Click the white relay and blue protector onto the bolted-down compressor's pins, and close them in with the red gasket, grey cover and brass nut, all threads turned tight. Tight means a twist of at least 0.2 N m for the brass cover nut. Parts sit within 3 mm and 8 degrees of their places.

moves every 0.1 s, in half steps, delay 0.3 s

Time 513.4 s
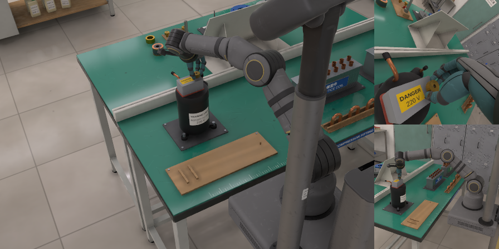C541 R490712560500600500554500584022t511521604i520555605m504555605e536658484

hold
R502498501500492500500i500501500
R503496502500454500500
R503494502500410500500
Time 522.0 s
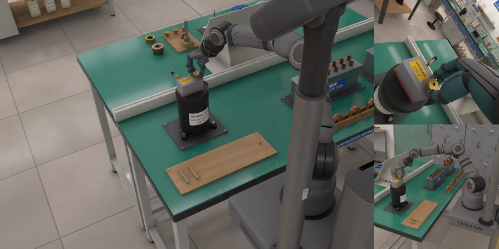C541 R491712560500600500429500570016t510526604i520555605m505553605e565653488

R502498501500514500500
Rt511526488m500487494
hold
Rt512526488
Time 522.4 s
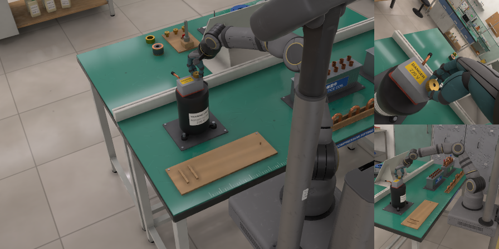C541 R490712560500600500444500583015t507526603i520554605m505554605e561650485

hold
Rt513526488
R500498500
R498498499
hold
Rt514527488i497486495
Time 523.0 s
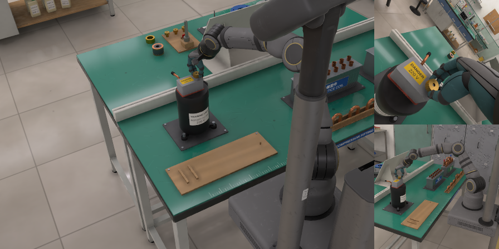C541 R491712560500600500446500584015t508526603i521554605m506553605e561650484

hold
hold
R498498499500520500500
R498498499500538500500
R498498499500536500500
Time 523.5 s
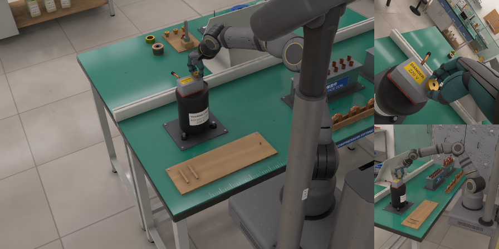C541 R491712560500600500446500584016t509526604i521554605m506553605e561650484

Rt514528487
hold
hold
Rt515528487m498487494
